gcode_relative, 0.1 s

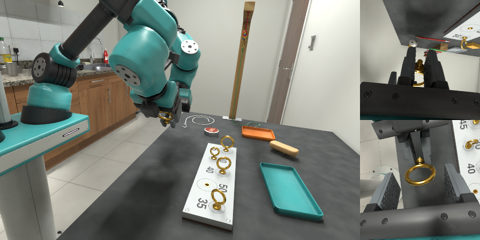R 599 -23 177, 0 71 -71, 100 0 -1, 71. L 600 28 134, 0 -71 -71, 100 0 0, 17. Camera 773 -498 331, -24 91 -33, 96 28 6

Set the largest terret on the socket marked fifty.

T1 G91 G1 X-0.2 Y2.9 Z-2.7 A0.3 B-0.4 C0.0 S64.5
T2 G91 G1 X0.0 Y0.0 Z0.0 A0.0 B0.0 C0.0 S0.0
